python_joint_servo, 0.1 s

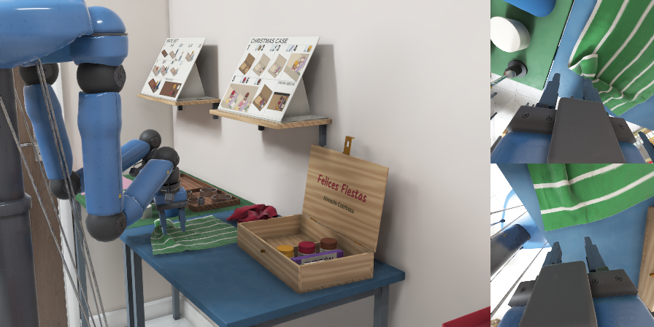R joints -29 -9 124 -1 -109 -41, 353 -69 91, 10 4 -99, 93 -36 8, 46. L joints -3 2 114 -2 -114 9, 442 201 98, 5 3 -100, 11 -99 -2, 46. Torso joints 730. Base. Camera -522 -1534 662, 61 77 -21, 78 -62 -1
right.servo_j([-0.501, -0.150, 2.167, -0.011, -1.907, -0.712])
right.gripper.move(0.046)
left.servo_j([-0.059, 0.040, 1.993, -0.035, -1.987, 0.153])
left.gripper.move(0.046)
torso.move(0.730)
base.move(0.000, 0.000, 0.000)

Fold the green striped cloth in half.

right.servo_j([-0.619, -0.132, 2.130, -0.006, -1.954, -0.727])
left.servo_j([-0.105, 0.062, 1.926, -0.003, -1.984, 0.217])
